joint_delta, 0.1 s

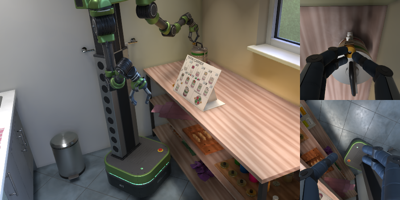R joints 31 -3 134 37 -108 135, 395 -337 1012, -1 -1 -100, -83 -56 1, 48, tips 0 -33 146, 12 32 146, -12 32 147. L joints 94 48 53 28 -73 135, 84 920 996, 0 -1 -100, 64 76 -1, 7, tips 0 12 145, 12 -12 145, -12 -11 146. Torso joints 669. Base. Camera 1337 -1455 1762, -55 70 -45, 81 57 -9

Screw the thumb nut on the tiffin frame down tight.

R499499501499501501501t500500500i500500500m500500500 L473461568317574812499t500500501i500501500m500499501 B500500500
